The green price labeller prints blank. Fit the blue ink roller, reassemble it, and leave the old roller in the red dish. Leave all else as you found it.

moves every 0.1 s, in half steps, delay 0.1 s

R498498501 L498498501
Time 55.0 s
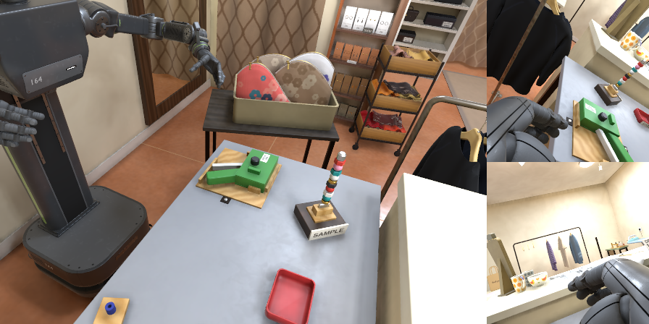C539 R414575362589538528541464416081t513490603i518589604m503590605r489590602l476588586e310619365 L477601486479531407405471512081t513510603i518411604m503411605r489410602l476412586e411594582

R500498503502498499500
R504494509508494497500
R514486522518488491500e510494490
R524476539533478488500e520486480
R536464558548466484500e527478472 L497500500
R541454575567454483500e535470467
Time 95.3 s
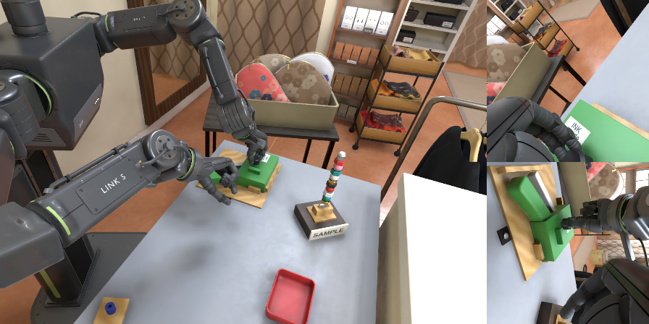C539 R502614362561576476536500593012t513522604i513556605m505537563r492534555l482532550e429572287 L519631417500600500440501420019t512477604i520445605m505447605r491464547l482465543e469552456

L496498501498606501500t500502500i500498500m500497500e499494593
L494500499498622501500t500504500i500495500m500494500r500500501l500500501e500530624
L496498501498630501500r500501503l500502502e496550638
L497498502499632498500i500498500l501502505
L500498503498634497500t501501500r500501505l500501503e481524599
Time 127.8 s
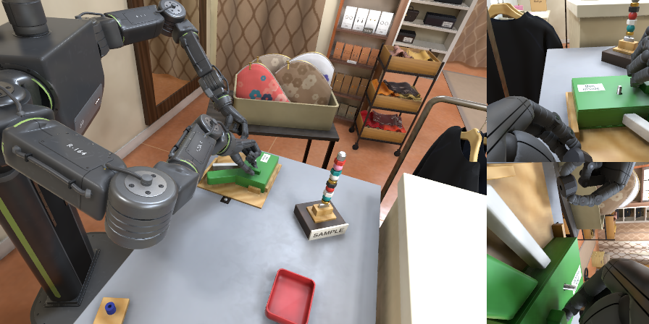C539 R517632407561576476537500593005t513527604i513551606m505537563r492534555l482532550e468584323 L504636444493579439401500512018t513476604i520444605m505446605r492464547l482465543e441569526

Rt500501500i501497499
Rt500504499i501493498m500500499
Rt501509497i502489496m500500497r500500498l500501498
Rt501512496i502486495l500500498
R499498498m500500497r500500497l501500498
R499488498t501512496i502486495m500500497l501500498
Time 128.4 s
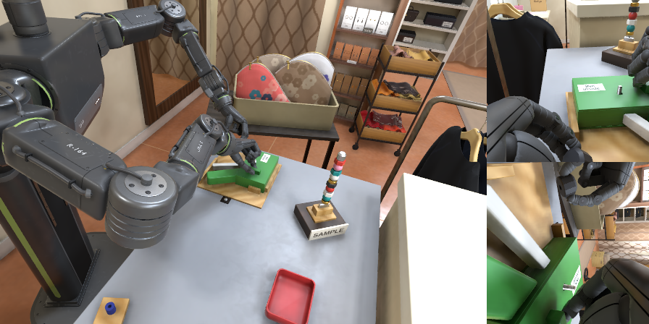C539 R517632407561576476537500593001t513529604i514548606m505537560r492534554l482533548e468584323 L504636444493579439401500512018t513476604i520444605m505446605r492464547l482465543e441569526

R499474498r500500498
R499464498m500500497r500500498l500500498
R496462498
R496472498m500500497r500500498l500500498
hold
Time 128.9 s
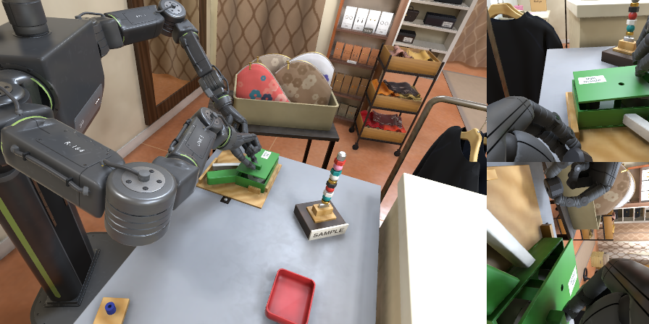C539 R517628407561576476537500593001t513529604i513548606m505537556r492534551l483533545e469581323 L504636444493579439401500512018t513476604i520444605m505446605r492464547l482465543e441569526

Rm500500498r500500498
hold
hold
R499482496t502512496m500501498r500501499l500501499
R496470485
R489466456
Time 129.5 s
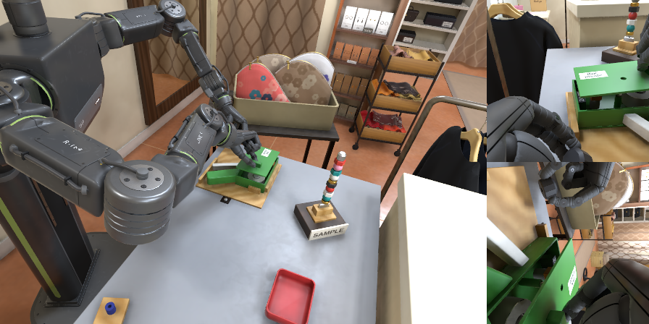C539 R517626406561576476537500593001t513529604i513548606m505537554r492534548l482533544e469580322 L504636444493579439401500512018t513476604i520444605m505446605r492464547l482465543e441569526

R480472423
R472484392502500499500r499501499l500501500
R468492374e412488396 L498498497
R465496366502500499500e397488395
R464498362502500499500e384482397
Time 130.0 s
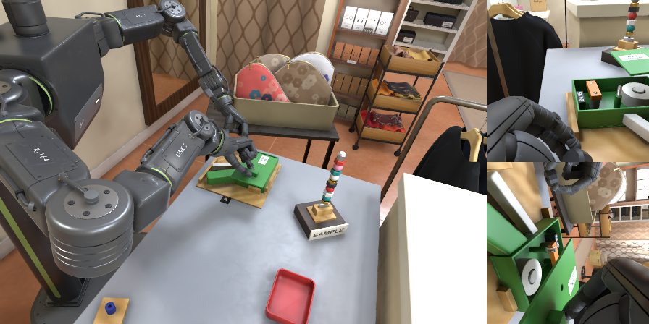C539 R513620388561575477537499593002t513529604i513548606m505538552r491535547l482535543e459577308 L504636444493579439401500512018t513476604i520444605m505446605r492464547l482465543e441569526

R464502362502500499500
R467504365
R470522376502500499500
R473546393
R482572429
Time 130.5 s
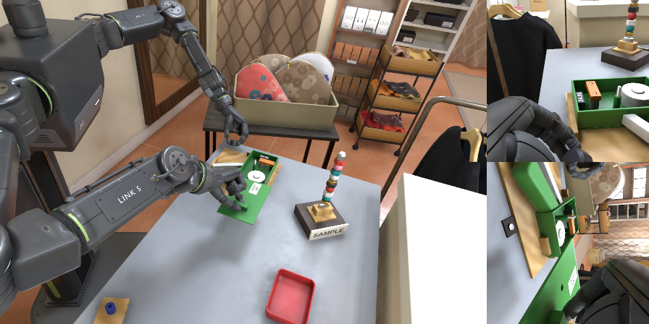C539 R507622363562575478536497593002t513529604i513548606m505538552r491535547l482535543e433575289 L503636444493579439401500512018t513476604i520444605m505446605r492464547l482465543e441569526

R490586463
R495578486
R498562497
R496544501
R496532501
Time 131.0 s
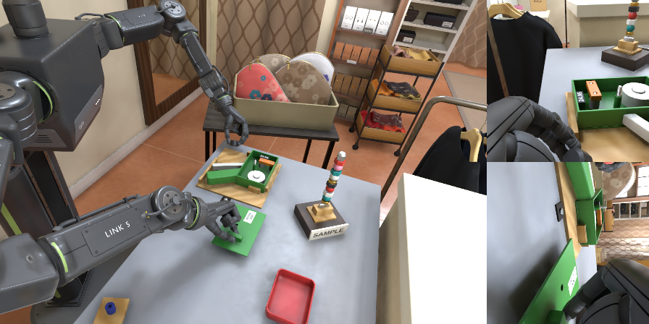C539 R505637353562575478536497593002t513529604i513548606m505538552r491535547l482535543e426578287 L504636444493579439401500512018t513476604i520444605m505446605r492464547l482465543e441569526

R496520501
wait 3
Rt502509497i502490496r500501500
Rt501503499i501496499
Rt500499500i500501500r500499500
Rt500499500r500499500
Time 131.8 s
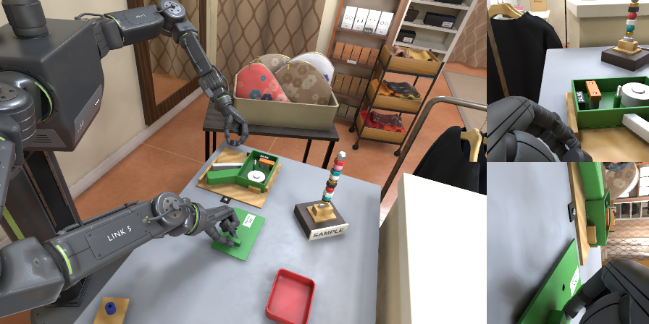C539 R505641353562575478536497593003t513527604i514549606m505538552r491536548l482535543e427580287 L504636444493579439401500512018t513476604i520444605m505446605r492464547l482465543e441569526

Rt500498500i499502500
Rt500498500i499502500
Rt500494500i499507499m500500501r500500501l500500501
Rt500492500i500507499m500497503r500500503l500499503
Rt500492500m500500505r500499503
Ri500502500m500500507r500499505l501498503
R500496500t500499500m500501506l501499503
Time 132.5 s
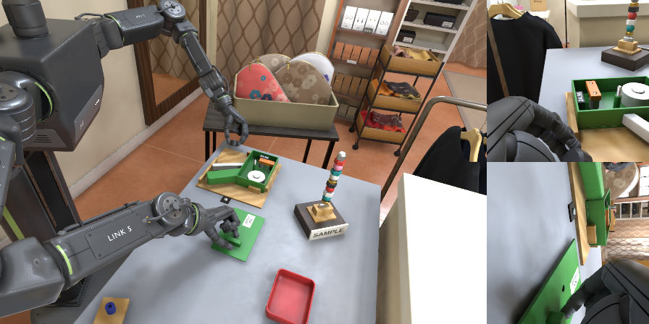C539 R505641353562575478536497593014t512519604i513557605m506536555r491534550l482534545e427580287 L504636444493579439401500512018t513476604i520444605m505446605r492464547l482465543e441569526

R498484501t500501500m500500502r500500504l501499502
R498468501t500502500m500500502r500500502
R498442501t500503500l500500502
R502422509t500503500r500500501e495474496
R511418534m500500501e525472506
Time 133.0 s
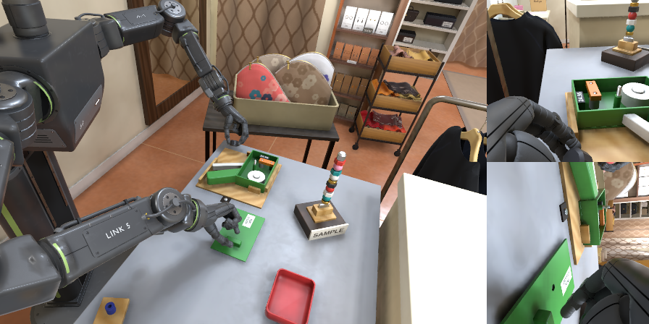C539 R505637353562575478536497593015t512519604i513557605m506537561r492534555l482533549e426579287 L504636444493579439401500512018t513476604i520444605m505446605r492464547l482465543e441569526

R522428566e561484525
R533452595e597492543
R538474611e613502558
R541490619498500501500e621510575
R541496622e617510583
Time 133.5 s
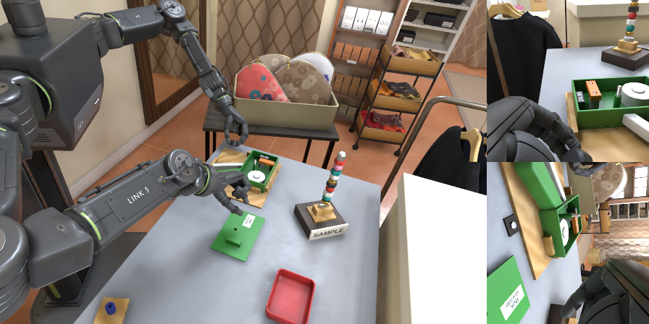C539 R510624367562575478536498593013t513522604i513557605m506537562r492534556l482533550e438575292 L504636444493579439401500512018t513476604i520444605m505446605r492464547l482465543e441569526

R542498623
R542498623
R542498623499500498500
R540498625
R540498625500500500500
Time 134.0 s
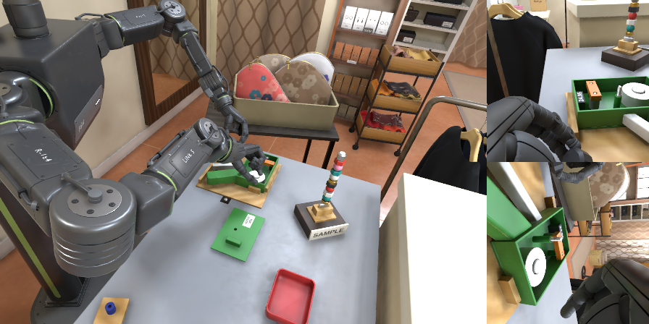C539 R519624392561576477537499593013t513522604i513557605m506537562r492534556l482533550e461577311 L504636444493579439401500512018t513476604i520444605m505446605r492464547l482465543e441569526

R541500622500500500500
R538506611500500500500e551506612
R532516593
R521526564
R512530536
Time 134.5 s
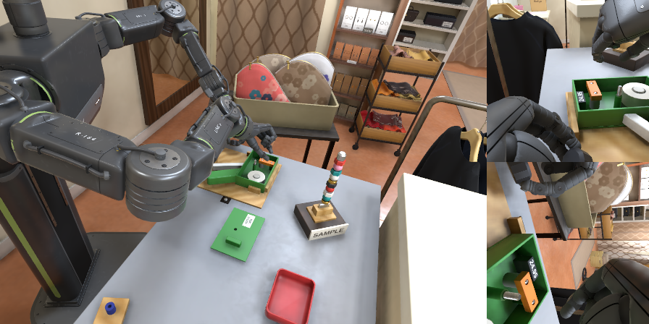C539 R527624414561576476537500593013t513522604i513557605m506537562r492534556l482533550e474579334 L504636444493579439401500512018t513476604i520444605m505446605r492464547l482465543e441569526

R505522514
R501512502500500500500
hold
hold
hold
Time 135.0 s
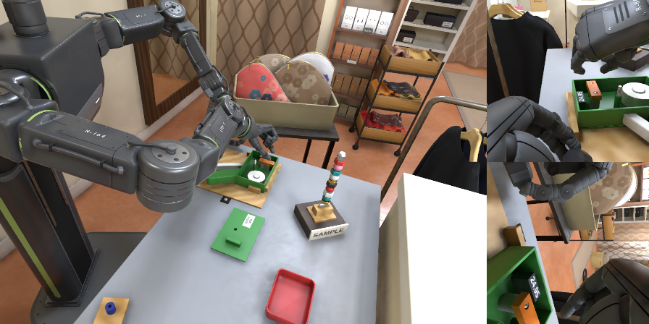C539 R530629421561576476537500593013t513522604i513557605m506537562r492534556l482533550e475582339 L504636444493579439401500512018t513476604i520444605m505446605r492464547l482465543e441569526

R498508497
R498516497
R498526497 Lt502489497m500505497
R498530497
R497530500
R497526500
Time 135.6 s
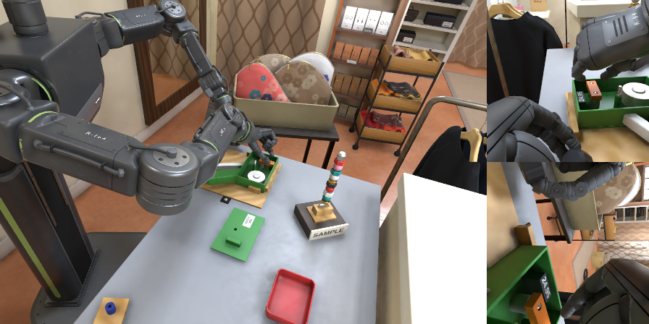C539 R530633421561576476537500593013t513522604i513557605m506537562r492534556l482533550e475584339 L504636444493579439401500512018t513476604i520444605m506446605r492464547l482465543e441569526

R497516500
hold
hold
hold
Rt500502500i500497500
Rt500504500i500495500
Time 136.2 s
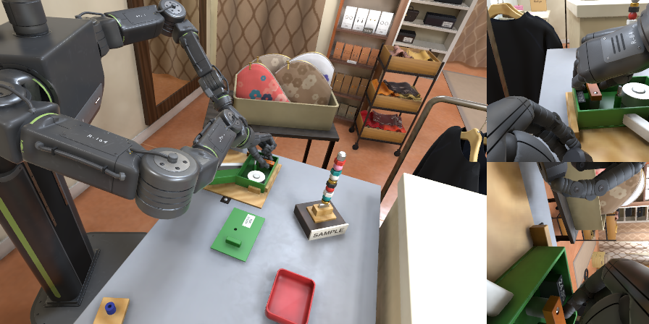C539 R530636421561576476537500593013t513522604i513557605m506537562r492534556l482533550e474586339 L504636444493579439401500512018t514476604i520444605m506446605r492464547l482465543e441569526

Rt500504500i500495500
Rt500504500i500495500
Rt500504500i501495500
Rt500502500i500499500
Rt500503499i501495498
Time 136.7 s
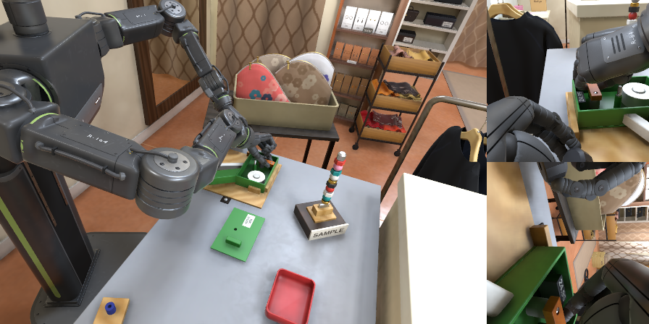C539 R530636421561576476537500593006t513526605i513552606m506537562r492534556l482533550e474586339 L504636444493579439401500512018t514476604i520444605m506446605r492464547l482465543e441569526

Rt500508497i501491496m500500498r500500498l500500498
R499498498t501511496i502487495m500500497l501500498
R498488497i502489496r500500497
R498476497m500500497l501500498 Lt500488497m500504499
R498468497r500500498
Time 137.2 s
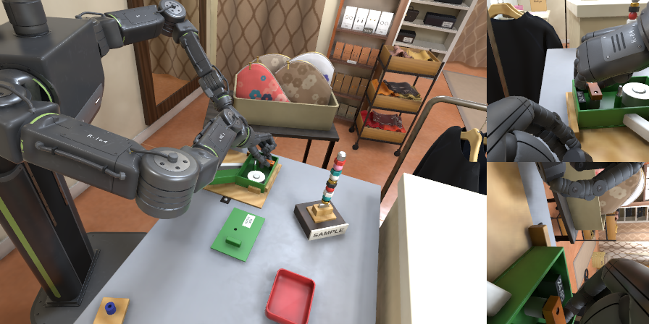C539 R530636421561576476537500593004t513527604i513551605m506537559r492534553l483533548e474586339 L504636444493579439401500512018t514476604i520444605m506446605r492464547l482465543e441569526

R497468500m500500497r500500498l500500498
R497476500
Rm500500497r500500498l500500498
hold
R499498498m500500498r500500498l500501498
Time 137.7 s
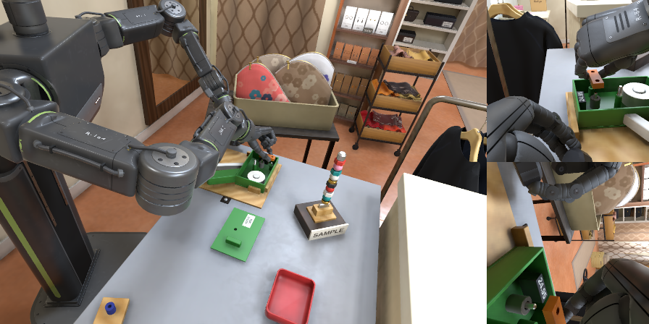C539 R529631421561576476537500593004t513527604i514551605m506537555r492533550l482533545e475583339 L504636444493579439401500512018t512476604i520444605m506445605r492464547l482465543e441569526

hold
Lt503489496
R498490497m500501499r500501499l500501499
R498476494e502480496
R492466476500506500500
R482464446499516498500
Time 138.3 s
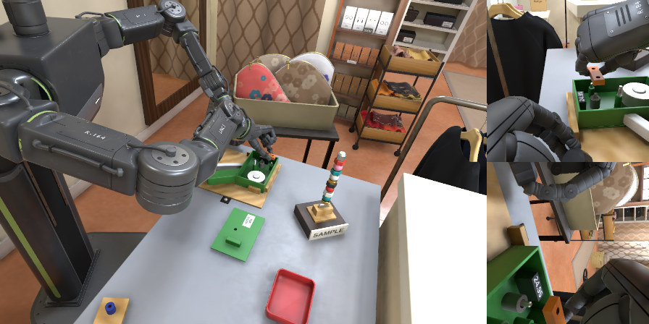C539 R529629420561576476537500593005t513527604i514551605m506538553r492534548l482534543e475582338 L504636444493579439401500512018t513476604i520444605m506446605r492464547l482465543e441569526

R471472414500528500500r500501499
R465484389502536499500
R461492377502540499500e465498419
R459498371500542500500e460498420
R459498368498542501500e456494421
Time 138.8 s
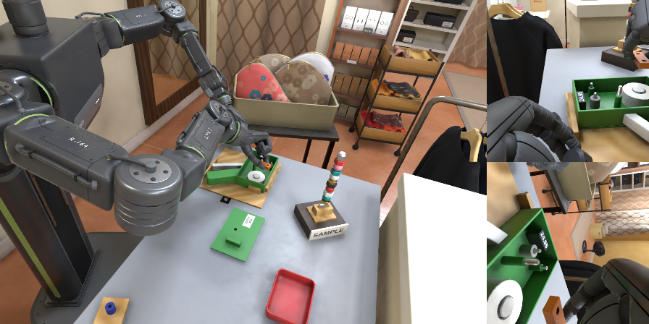C539 R523625401555576464555499583005t513527604i514551605m506538553r492535547l482535543e471580326 L504636444493579439401500512018t513476604i520444605m506446605r492464547l482465543e441569526

R458500367498544501500t502511497r499501499l500501500
R459506371499542498500
R462516381499542498500 Lt501489497
R470538403500534500500e461508454
R478564434498522501500e474516472
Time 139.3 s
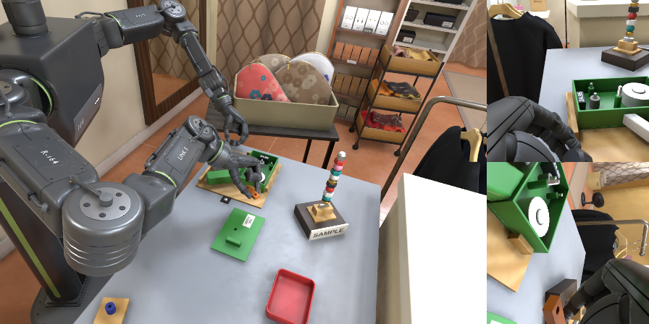C539 R515626375543575450577499564005t513527604i514551605m506538553r491536547l482536543e460580311 L503636444493579439401500512018t513476604i520444605m506446605r492464547l482465543e441569526

R487576462
R494570485
R496552495
R497538500
R497524500
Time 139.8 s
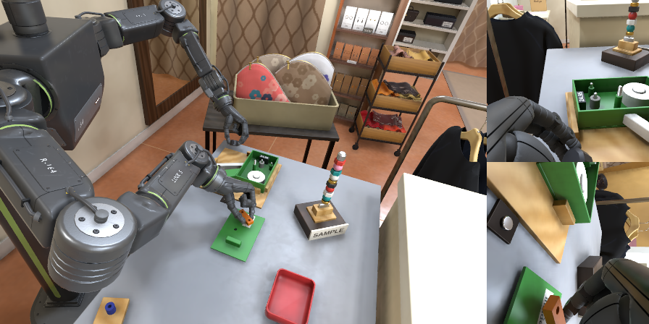C539 R513639368538575447581500558005t513527604i514551605m506538553r491536547l481536543e457585308 L504636444493579439401500512018t513476604i520444605m506446605r492464547l482465543e441569526

hold
hold
hold
Rt501505499i501495499
Rt501500500i501500500
Rt500499500i500501500
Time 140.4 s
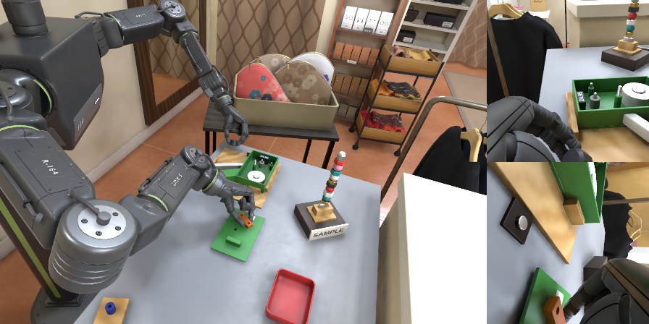C539 R513641368539575447581500558005t513527604i513551605m506538553r491536547l481536543e457586308 L503636444493579439401500512018t513476604i520444605m506446605r492464547l482465543e441569526

Rt500499500i500502500
Rt500498500i500502500
Rt501498500i500503500
Rt501498500i500504500
Rt501498500
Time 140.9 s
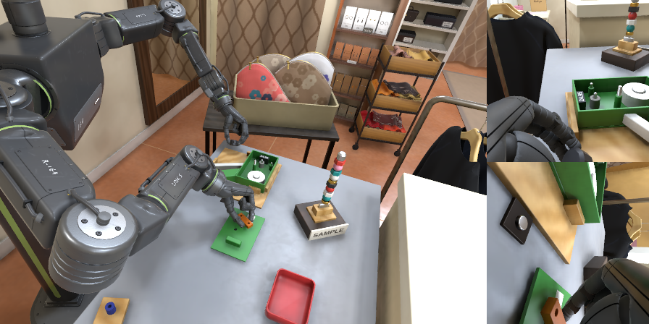C539 R513641368539575447581499558009t512524604i513552605m506538553r491536547l481536543e457586308 L504636444493579439401500512018t513476604i520444605m506446605r492464547l482465543e441569526

R497494500
R497480500t501498500i500503501
R500456500
R498428501i500501500m500499504r500500501l500500502
R500412507503502500500m500500505r500498505l500498504e507456500
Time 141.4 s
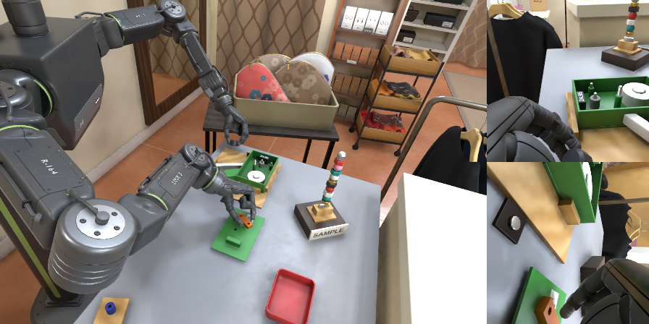C539 R513639368538575447581500558013t513522604i513557605m506538553r491536547l481536543e457585307 L504636444493579439401500512018t513476604i520444605m506446605r492464547l482465543e441569526

R502412519506504501500t499500500i499500500m500500505r500499504l501498505e520438513
R509428538512510503500m499500505r501498504l500499503e536426531
R513452558520516507500r501498503e547434550
R518470574528522511500r500499503l500500501e551450565 Le502498499
R519484586532526513500m500500501r500501503l501499502e551460572
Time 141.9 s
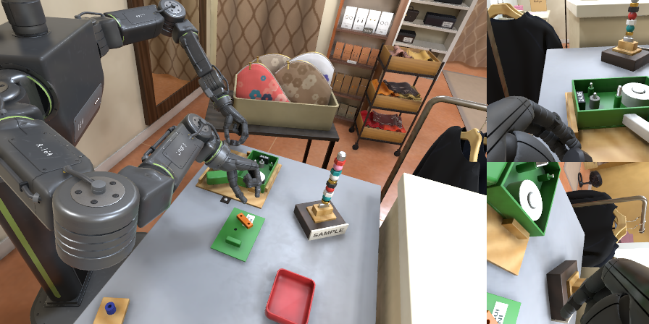C539 R514624373535579450584497554013t512522604i513557605m505537560r492533552l481534548e461573311 L504636444493579439401500512018t513476604i520444605m506446605r492464547l482465543e441568526

R521492592535528514500m500500501l501499502e549460579
R521494594537528513500e546458588
R522496596536528511500m500500501e539458586
R521496594536528511500e532458583
R522496593536526511500e527462582
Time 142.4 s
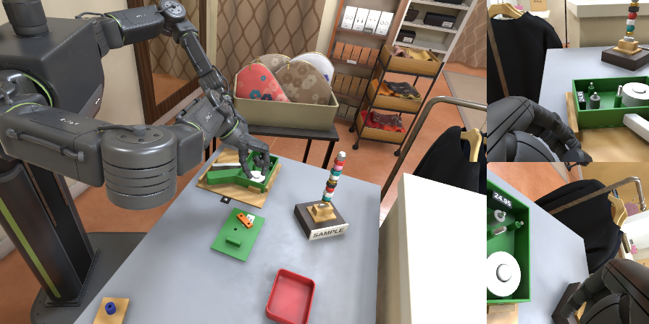C539 R519622393518592466593495536013t512522604i513557605m505537561r492534555l482533550e471565327 L504636444493579439401500512018t513476604i520444605m506446605r492464547l482465543e441568526

R522496593536526511500e522466583
R523498590536526511500e517470580
R520502587537528513500e515488574
R517512577533524511500
R513528565526520508500
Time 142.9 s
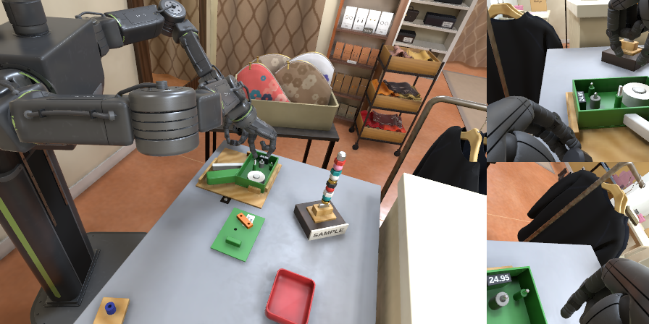C539 R523622413505599488599497516013t512522604i513557605m505537562r492534555l482533550e476558344 L504636444493579439401500512018t513476604i520444605m506446605r492464547l482465543e441568526

R508538544516512505500
R504542525510506503500
R500532510
hold
R499508498
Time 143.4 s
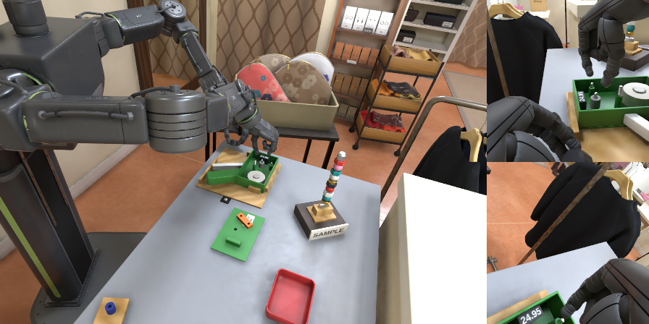C539 R525629423500600500600501506013t512522604i513557605m505537562r492534555l482533550e478564352 L504636444493579439401500512018t513476604i520444605m506446605r492464547l482465543e441568526

hold
hold
hold
R498510497500502500500
R498520497
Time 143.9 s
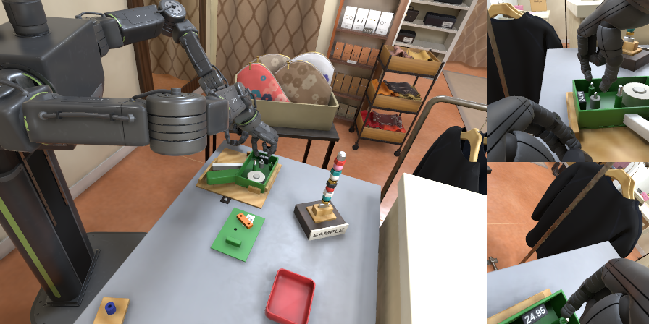C539 R525631423500600500600500506013t512522604i513557605m505537562r492534555l482533550e478565352 L504636444493579439401500512018t513476604i520444605m506446605r492464547l482465543e441568526

R499532498
R499534498500502500500
R499534498e502516513
R497530500
R497520500
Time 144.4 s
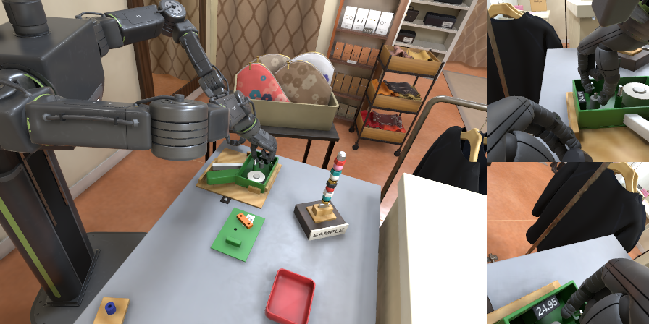C539 R525637423499600500600501505013t512522604i513557605m505537562r492534555l482533550e478568353 L504636444493579439401500512018t513476604i520444605m506446605r492464547l482465543e441568526

hold
hold
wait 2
Rt500504500i500495500
hold
Ri500495500
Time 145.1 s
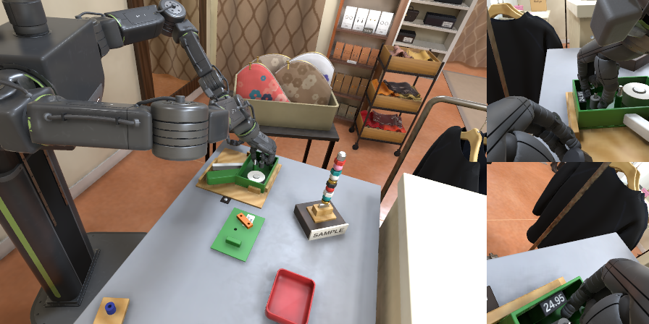C539 R525639423500600500600500505012t512523604i513556605m505537562r492534555l482533550e478569354 L504636444493579439401500512018t513476604i520444605m506446605r492464547l482465543e441568526

Rt500503500i501495500
Rt500503500i501495500
Ri501494500
Ri500496498
Rt501507498i501492497m500500498r500500498l500500499
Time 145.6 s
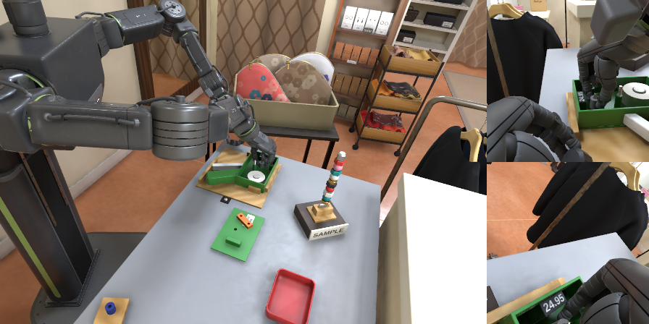C539 R525639423500600500600500505005t512526604i513551606m505537562r492534555l482533550e478569354 L504636444493579439401500512018t513476604i520444605m506446605r492464547l482465543e441568526

Rt502512496i502489495m500500497l500500498
Rt501508498i501493498r500500497l501500498
R498492497t501504499i501496499m500500497l501500498
R498480497r500500498l500500498
R498468497m500500497r500500498
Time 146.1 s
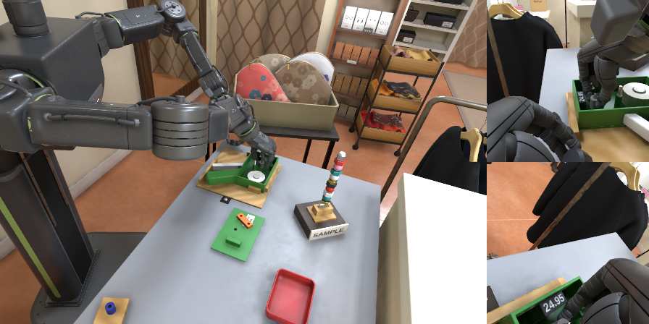C539 R525639423500600500600500505004t513526604i513550605m505537559r492534553l483533547e478569354 L504636444493579439401500512018t513476604i520444605m506446605r492464547l482465543e441568526

R499460498l500501499
R497458500
R497460500
R499468498
hold
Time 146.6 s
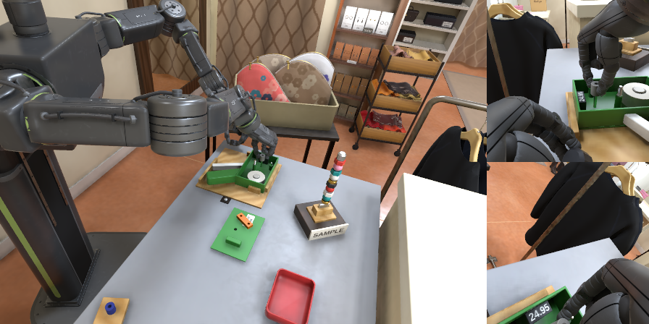C539 R525633423500600500600500505005t513526604i514550606m505537556r492534551l482534546e478565353 L504636444493579439401500512018t513476604i520444605m506446605r492464547l482465543e441568526

R498492497
hold
hold
hold
R499484498
R500468493
